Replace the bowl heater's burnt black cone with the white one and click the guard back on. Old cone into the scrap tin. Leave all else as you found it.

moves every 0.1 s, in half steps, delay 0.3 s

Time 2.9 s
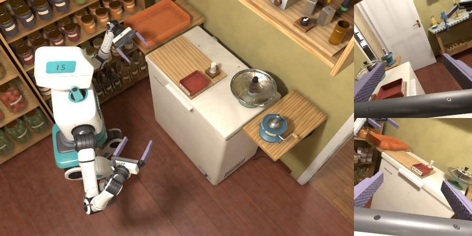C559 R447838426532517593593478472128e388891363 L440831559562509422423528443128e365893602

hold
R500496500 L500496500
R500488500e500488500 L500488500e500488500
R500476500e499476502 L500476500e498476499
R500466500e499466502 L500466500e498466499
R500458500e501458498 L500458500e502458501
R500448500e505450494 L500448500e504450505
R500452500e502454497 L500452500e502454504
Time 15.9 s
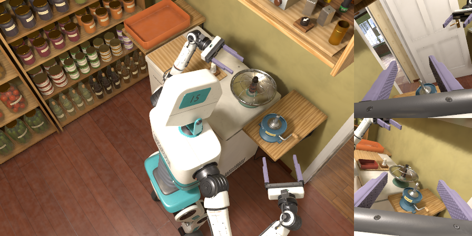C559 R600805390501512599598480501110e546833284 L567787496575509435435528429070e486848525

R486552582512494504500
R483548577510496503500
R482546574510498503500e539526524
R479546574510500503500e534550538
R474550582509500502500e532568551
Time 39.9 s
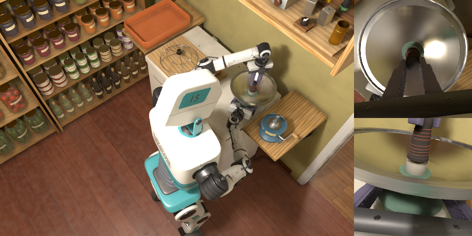C559 R603886525550521584586499449110e571856395 L604859525501600500591500541029e532814515

L502502501499392502511
L502502501499432502500
hold
hold
L500502503500508500500
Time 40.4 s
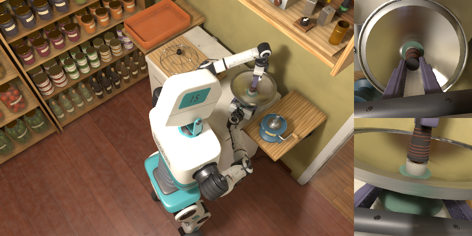C559 R603886525550521584586499449110e571856395 L604859526501600500520500598030e533816514

L500502503500548500500
L502502501500592500500
L502502501500612500500
L499502502500616500500
L500502503500616500500
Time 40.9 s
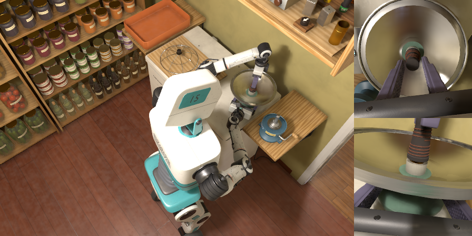C559 R603886525550521584586499449110e571856395 L604859526500600500552500585040e533814514

L502500501498616499500e499498502
L502500501498616499500
L502502501500616500500
L502502501500614500500
L502502501500614500500
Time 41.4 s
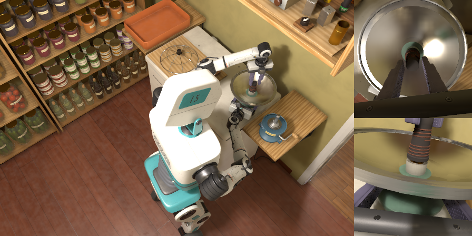C559 R603886525550521584586499449110e571856395 L604859525500600499600500492040e532813515

L502502501500616500500
L500502503498616499500
L500502503498616499500
L502502501500614497500
L502502501501614498500
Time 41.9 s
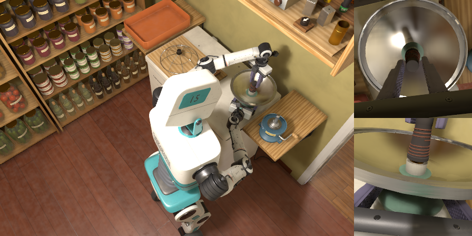C559 R603886525550521584586499449110e571856395 L604859526500600500538500408040e532810516

L502500501500616500500
L502500501500616500500
L502502501500616500500
L502502501500616500500
L502502501500614500500
